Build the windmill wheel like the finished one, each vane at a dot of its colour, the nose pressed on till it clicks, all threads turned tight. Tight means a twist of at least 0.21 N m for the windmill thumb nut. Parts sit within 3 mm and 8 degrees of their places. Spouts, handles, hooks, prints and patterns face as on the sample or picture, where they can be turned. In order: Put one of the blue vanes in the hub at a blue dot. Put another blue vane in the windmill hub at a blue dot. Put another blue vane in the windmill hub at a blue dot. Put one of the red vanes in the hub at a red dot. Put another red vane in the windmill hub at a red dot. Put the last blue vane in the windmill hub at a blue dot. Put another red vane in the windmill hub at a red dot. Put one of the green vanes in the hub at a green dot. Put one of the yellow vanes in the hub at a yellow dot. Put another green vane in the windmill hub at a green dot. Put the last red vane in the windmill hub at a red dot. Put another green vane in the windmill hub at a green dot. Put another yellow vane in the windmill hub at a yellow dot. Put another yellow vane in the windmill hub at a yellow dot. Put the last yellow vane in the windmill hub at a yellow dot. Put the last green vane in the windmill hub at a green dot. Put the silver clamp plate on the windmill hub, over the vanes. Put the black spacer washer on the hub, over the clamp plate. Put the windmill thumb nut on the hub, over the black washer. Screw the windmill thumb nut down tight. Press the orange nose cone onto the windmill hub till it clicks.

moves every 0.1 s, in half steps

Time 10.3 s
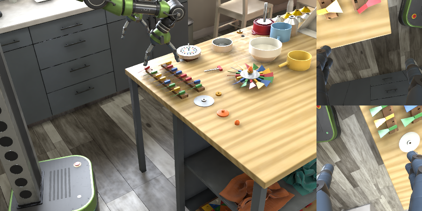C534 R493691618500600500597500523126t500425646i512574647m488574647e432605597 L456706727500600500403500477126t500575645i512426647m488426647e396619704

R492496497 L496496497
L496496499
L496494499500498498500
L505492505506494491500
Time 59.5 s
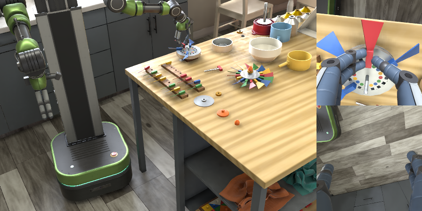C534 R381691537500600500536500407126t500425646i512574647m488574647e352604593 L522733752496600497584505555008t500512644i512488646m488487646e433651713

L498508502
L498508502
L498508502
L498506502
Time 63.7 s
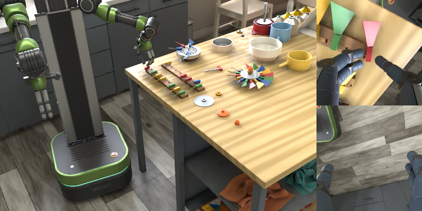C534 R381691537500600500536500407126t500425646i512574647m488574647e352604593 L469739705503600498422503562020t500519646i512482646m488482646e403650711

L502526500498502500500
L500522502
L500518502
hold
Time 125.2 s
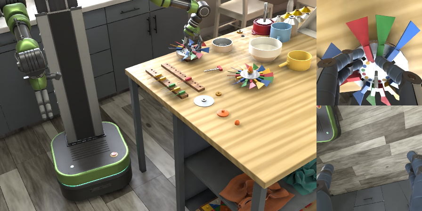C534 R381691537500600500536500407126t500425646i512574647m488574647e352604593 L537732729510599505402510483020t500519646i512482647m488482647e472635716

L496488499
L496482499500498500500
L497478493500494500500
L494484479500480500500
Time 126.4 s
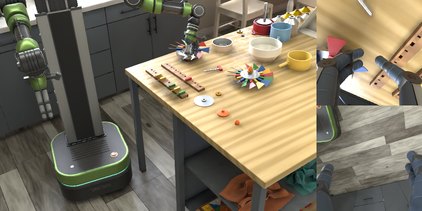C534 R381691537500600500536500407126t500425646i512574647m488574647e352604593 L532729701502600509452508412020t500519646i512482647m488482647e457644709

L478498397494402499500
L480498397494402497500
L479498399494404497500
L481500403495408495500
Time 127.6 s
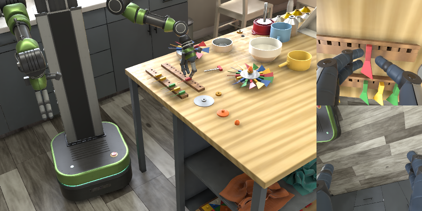C534 R381691537500600500536500407126t500425646i512574647m488574647e352604593 L526738668498600503554504416020t500519646i512482647m488482647e440650702

L498498502
hold
L498500502
L497506504
L495514505500498500500
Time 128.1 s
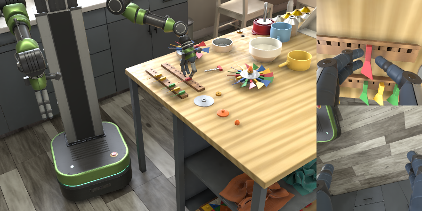C534 R381691537500600500536500407126t500425646i512574647m488574647e352604593 L526739668498600503554504416020t500519646i512482647m488482647e440650702

L493522507
L495526505
L497522504
L498516502
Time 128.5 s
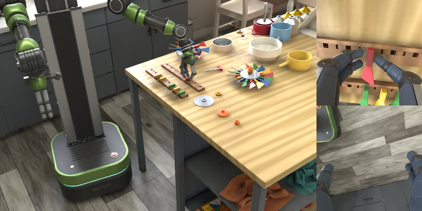C534 R381691537500600500536500407126t500425646i512574647m488574647e352604593 L525743669498600503555504416020t500519646i512482647m488482647e441649702

hold
hold
L498500502
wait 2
L498498500t500495500i500505500m500505500
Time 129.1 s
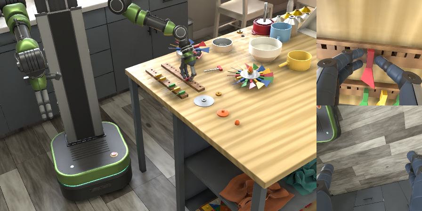C534 R381691537500600500536500407126t500425646i512574647m488574647e352604593 L525744669498600503555504416020t500519646i512482647m488482647e442649702

Lt500494500i500506500m500506500
Lt500494500i500506500m500506500
Lt500494500i500506500m500506500
Lt500499499i500503499m500507499
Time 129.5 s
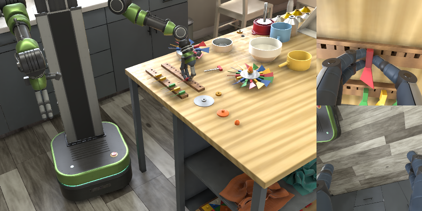C534 R381691537500600500536500407126t500425646i512574647m488574647e352604593 L525744668498600503555504416009t500513646i512487648m488487648e442649702

Lt500496498i500503498m500504498
Lt500492496i500506497m500505497
L498498502t500488495i500507497m500506497
Lm500507497
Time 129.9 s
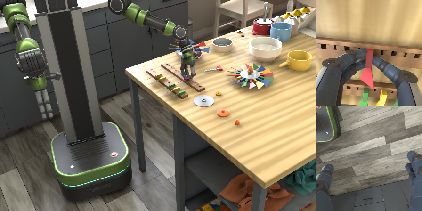C534 R381691537500600500536500407126t500425646i512574647m488574647e352604593 L525744668498600503555504416007t500513645i512488647m488488647e442649702

L498494502t500490496
L498488502i500508497m500508497
L498470502
L497452504
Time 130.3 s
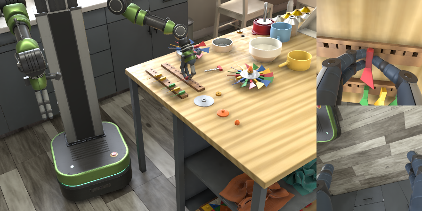C534 R381691537500600500536500407126t500425646i512574647m488574647e352604593 L525741668498600503555504416007t500513645i512488647m488488647e441649702

L496432509
L496422522
L492422545
L491432572
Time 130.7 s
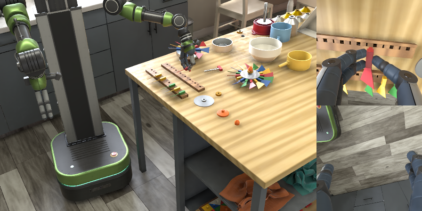C534 R381691537500600500536500407126t500425646i512574647m488574647e352604593 L525728673498600503555504416007t500513645i512488647m488488647e435651704

L487452597
L486470615
L484486625
L485494627
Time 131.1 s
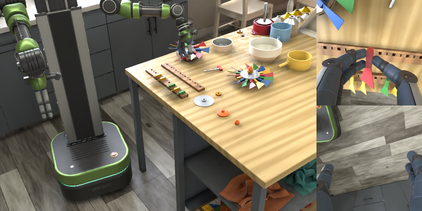C534 R381691537500600500536500407126t500425646i512574647m488574647e352604593 L522723693498600503555503416007t500513645i512488647m488488647e429651707

L483498629
L484498627
L484498627
L486498625
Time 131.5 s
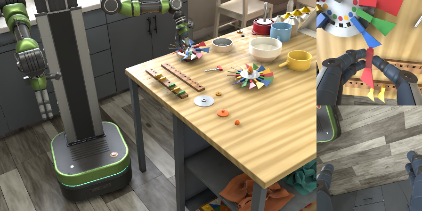C534 R381691537500600500536500407126t500425646i512574647m488574647e352604593 L520723715498600502555503416007t500513645i512488647m488488647e428651709

L486500613
L487502597
L490516567
L495530542
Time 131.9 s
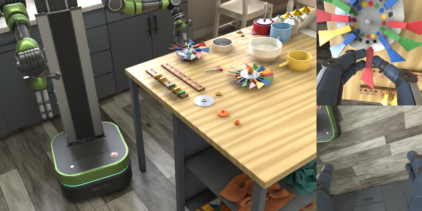C534 R381691537500600500536500407126t500425646i512574647m488574647e352604593 L518725731498600503555503416007t500513645i512488647m488488647e431651712

L497538520
L497534508
L498520502
L498508502
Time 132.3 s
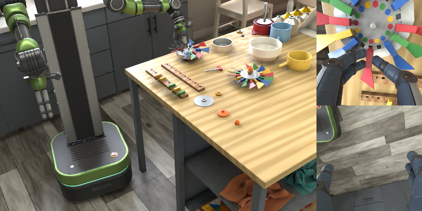C534 R381691537500600500536500407126t500425646i512574647m488574647e352604593 L518731732498600503555504416007t500513645i512488647m488488647e433651713

hold
L498498502500502500500
hold
hold
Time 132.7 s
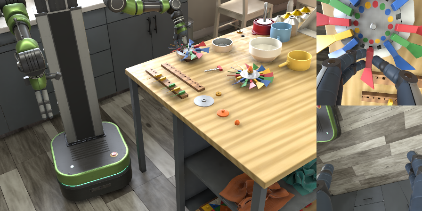C534 R381691537500600500536500407126t500425646i512574647m488574647e352604593 L518731732498600503554504416007t500513645i512488647m488488647e433651713

L498500500
L498502500
L496504501
L496504501
L498506502
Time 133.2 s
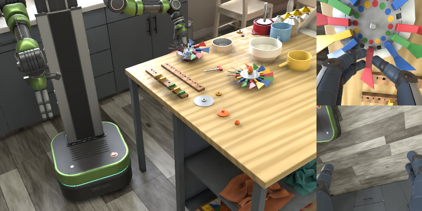C534 R381691537500600500536500407126t500425646i512574647m488574647e352604593 L518731732498600503554504416007t500513645i512488647m488488647e433651713

L498508500
L498510500
L498512502
L498512502
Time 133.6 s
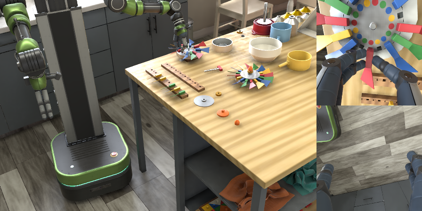C534 R381691537500600500536500407126t500425646i512574647m488574647e352604593 L518733732498600503554504416007t500513645i512488647m488488647e434651713

L498512502
L498510502
L498508502
hold
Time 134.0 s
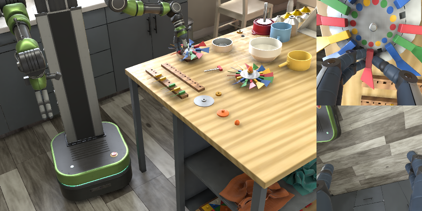C534 R381691537500600500536500407126t500425646i512574647m488574647e352604593 L518735732498600503554504416007t500513645i512488647m488488647e435650714

hold
hold
L498498500t500495498i500504498m500504498
Lt500499500i500501500m500501500
L498496500t500502500i500499500m500499500
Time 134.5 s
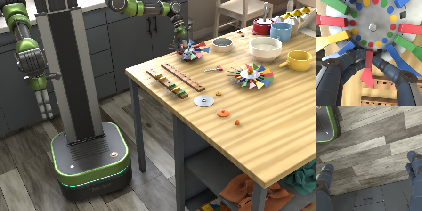C534 R381691537500600500536500407126t500425646i512574647m488574647e352604593 L518736732498600503554504416008t500513645i512488647m488488647e435650714

L498494502t500503500i500497500m500497500
L498486502t500504500i500496500m500496500
L498476502t500504500i500496500m500495500
L497466495i500497500
